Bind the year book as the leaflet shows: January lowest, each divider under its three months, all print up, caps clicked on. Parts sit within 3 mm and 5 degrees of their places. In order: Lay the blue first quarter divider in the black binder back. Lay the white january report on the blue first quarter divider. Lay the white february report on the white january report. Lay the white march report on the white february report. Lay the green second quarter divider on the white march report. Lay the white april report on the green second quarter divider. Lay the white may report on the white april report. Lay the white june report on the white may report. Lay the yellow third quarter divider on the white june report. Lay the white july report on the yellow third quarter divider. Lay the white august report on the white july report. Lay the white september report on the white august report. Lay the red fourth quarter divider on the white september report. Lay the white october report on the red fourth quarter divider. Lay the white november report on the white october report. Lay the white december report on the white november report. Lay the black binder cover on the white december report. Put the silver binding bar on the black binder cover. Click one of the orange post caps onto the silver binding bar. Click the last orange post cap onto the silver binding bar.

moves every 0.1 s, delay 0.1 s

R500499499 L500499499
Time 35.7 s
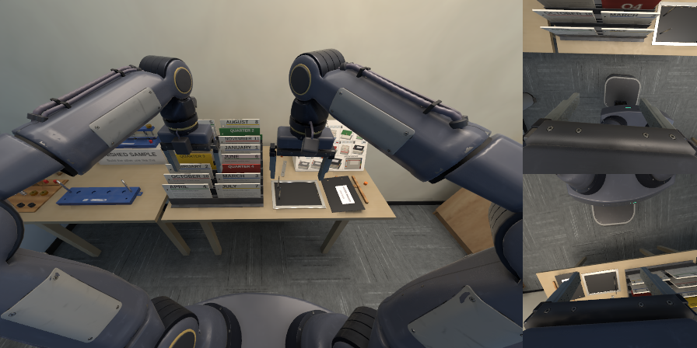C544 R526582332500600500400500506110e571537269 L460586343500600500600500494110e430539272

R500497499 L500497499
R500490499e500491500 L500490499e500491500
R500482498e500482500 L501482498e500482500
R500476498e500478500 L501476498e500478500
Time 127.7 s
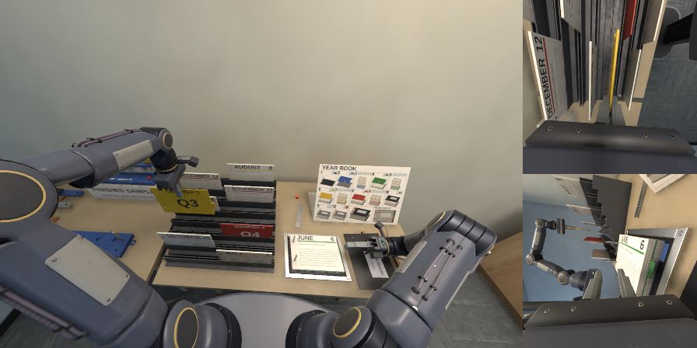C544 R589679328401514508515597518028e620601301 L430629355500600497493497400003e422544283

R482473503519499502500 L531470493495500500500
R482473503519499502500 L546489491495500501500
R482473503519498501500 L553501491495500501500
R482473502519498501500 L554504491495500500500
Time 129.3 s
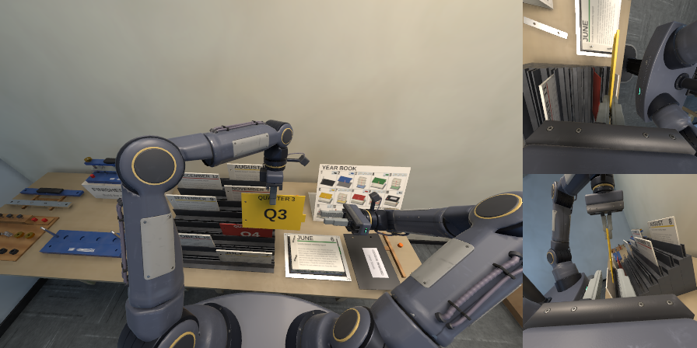C544 R555633334400500506506534594028e611568288 L515623340497595467494467406003e455552310

L518501496499500499500
L505500498
hold
hold
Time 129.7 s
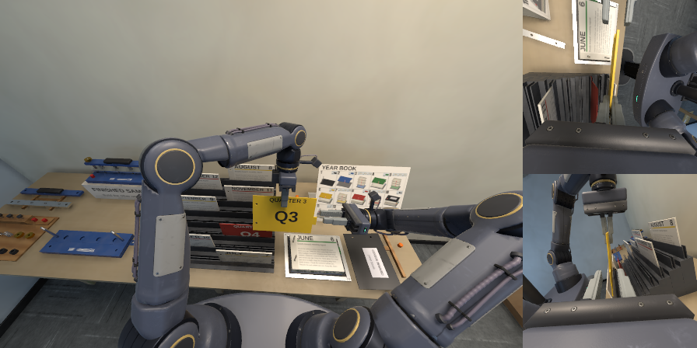C544 R555633334400500507506534594028e610567288 L522624339497594466494466406003e461555313

R489500499 L499499499
R480500499
R474499499
R474499500
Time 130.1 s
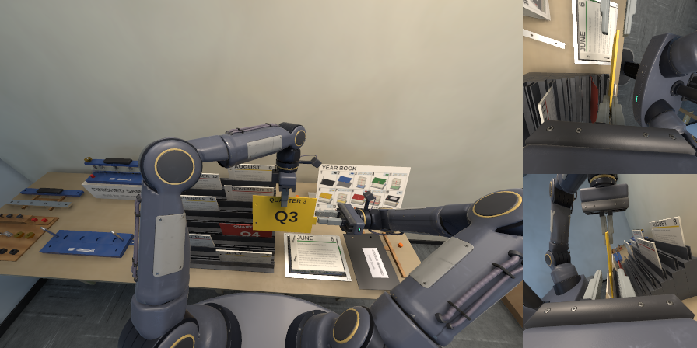C544 R550633334400500507506534594028e609567288 L522624339498594466493466406003e462555313

R475499501
R479499500
R487499499
hold
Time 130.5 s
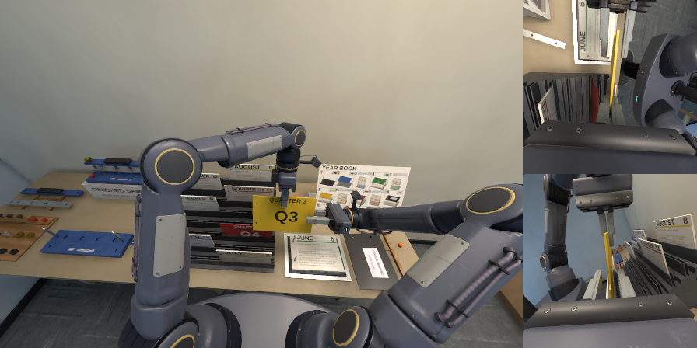C544 R540633334400500506506534594028e607566291 L522624339498594466493466406003e462555313

hold
R499499499500501500472
hold
hold
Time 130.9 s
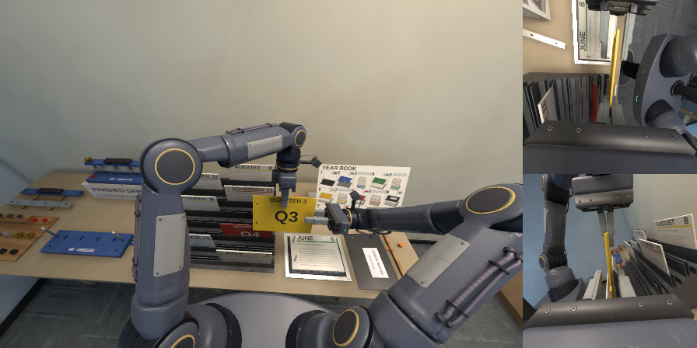C544 R540633334400500507507534594028e607566291 L522624339498594466493466406003e462555313

hold
hold
hold
L499499499500500500524
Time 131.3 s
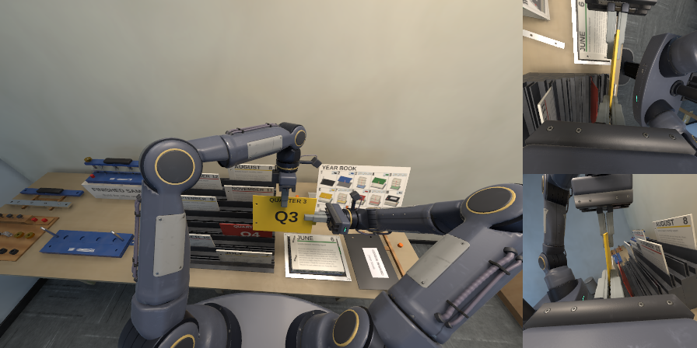C544 R540633334400500507507534594003e607566291 L522624339498594466493466406003e462555313

hold
hold
hold
hold
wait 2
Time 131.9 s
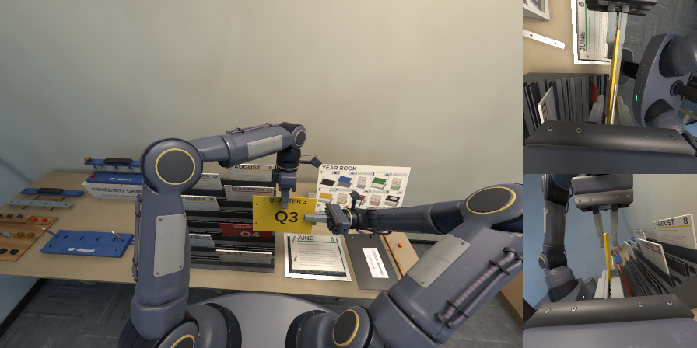C544 R540633334400500507507535594003e607566291 L522624339497594466493466406027e462555313

hold
R500501498 L498497500
R505511494497500500500 L497485504501500500500
R511521491494500500500 L493477505502500500500
R521520490488501499500 L483496495505500500500
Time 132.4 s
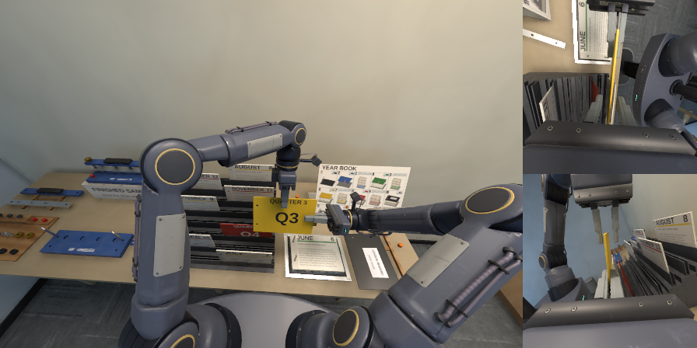C544 R541635333400500507507536593003e608567291 L522621340497594466493466406027e462554312

R528514492484501499500 L472522483508500499500
R531511492482501499500 L466533477509500499500
R533511493481501499500 L465536476510500499500
R533511494481501499500 L468535477509500499500
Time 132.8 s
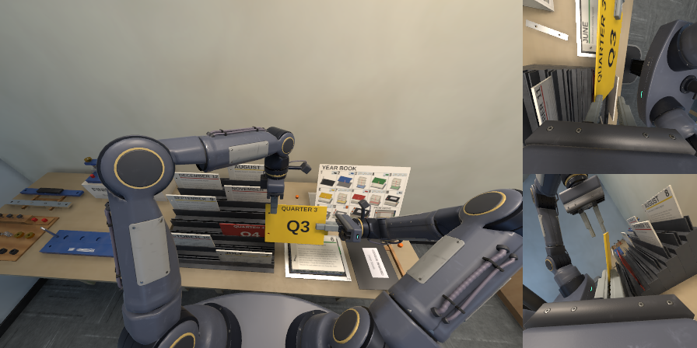C544 R553643330400503509509556583003e611570291 L512627335498597476493476403027e451548305

R533511494481501499500 L468535477509500500500
R531511495482501499500 L467535477509500500500
R530512495482501499500 L467536477509500500500
R524513496481501499500 L470537479508500499500
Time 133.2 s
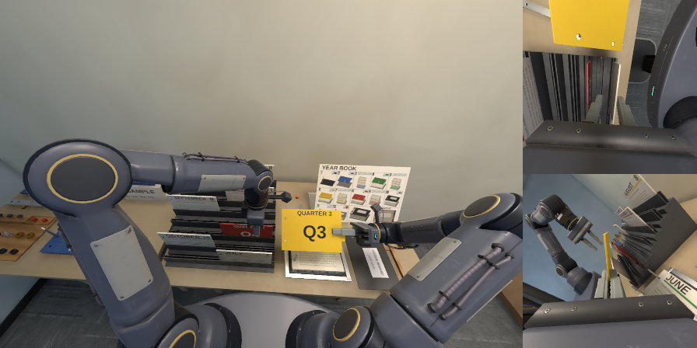C544 R568648328401507509511577563003e613573291 L498643325499599490493490401027e442543295

R520514497481502499500 L474539481507500499500
R514516498481501499500 L484536488504500500500
R510517499482501499500 L494530495
R505518501482501499500 L498517499
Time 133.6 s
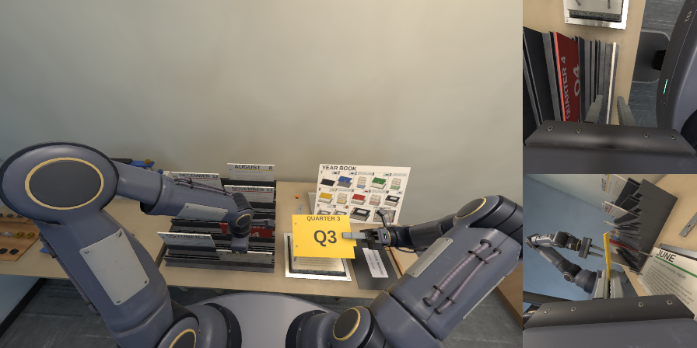C544 R577654327401511508513592538003e615578294 L488660319500600500493500400027e441543294

R502519501482501498500 L499505499
R500519501481501498500 L499499499501500500500
R500519502483502499500 L499499499
R499520501489501499500
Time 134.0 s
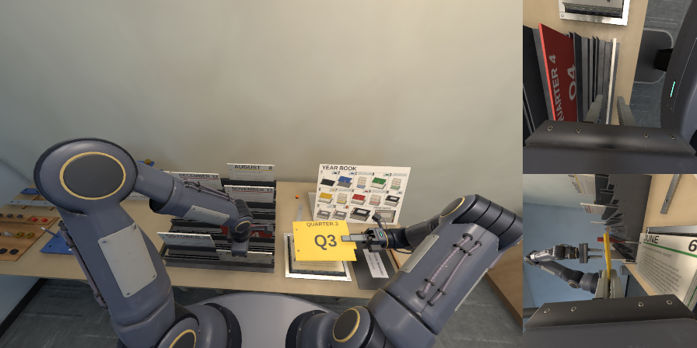C544 R579663327401514506515598511003e614584299 L487664318500600500493500400027e443544297

R499520500494500499500
R499512499
hold
R499499499500501500500
